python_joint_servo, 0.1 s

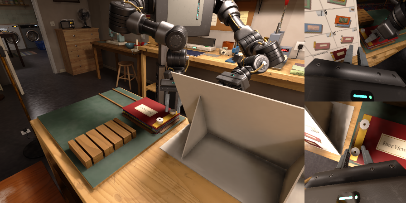R joints 80 22 -101 87 -72 -34 -1, 618 -203 64, 41 -15 -90, -41 -91 -4, 37. L joints 56 5 -41 52 -59 -4 -162, 665 -67 135, 20 -86 -48, -98 -14 -15, 15. Torso joints 834. Base. Camera 1156 -391 413, -86 17 -48, 19 98 0
right.servo_j([1.404, 0.384, -1.768, 1.526, -1.258, -0.595, -0.020])
right.gripper.move(0.037)
left.servo_j([0.970, 0.086, -0.712, 0.915, -1.037, -0.061, -2.835])
left.gripper.move(0.015)
torso.move(0.834)
base.move(0.000, 0.000, 0.000)

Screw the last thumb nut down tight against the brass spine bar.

right.servo_j([1.439, 0.363, -1.782, 1.417, -1.257, -0.388, -0.024])
right.gripper.move(0.034)
